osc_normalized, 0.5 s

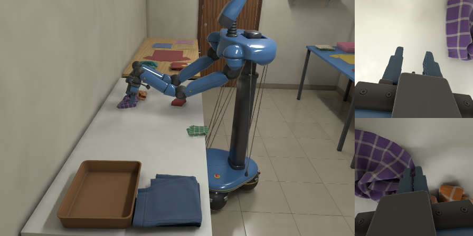R 749 -234 60, 35 6 -93, 19 -98 0, 7. L 718 14 91, 24 -4 -97, -18 -98 0, 38. Base. Camera 696 1974 950, -14 -88 -45, -99 14 2

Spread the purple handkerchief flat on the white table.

[-0.276, -0.031, 0.117, 0.019, -0.075, -0.221, 0.89, 0.000, 0.000, 0.000, 0.000, 0.000, 0.000, 0.20, 0.000, 0.000, 0.000]
